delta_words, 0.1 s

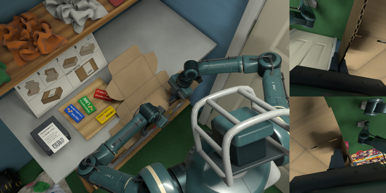R 165 1325 695, -29 94 -19, 56 1 -83, 0. L 111 1328 602, 30 91 30, -70 -1 72, 3. Base. Camera 1360, 3 88 47, 100 -3 0

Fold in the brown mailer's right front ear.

R right 3 away 8 tipaway 0 open 1 L away 1 tipaway 0 close 3
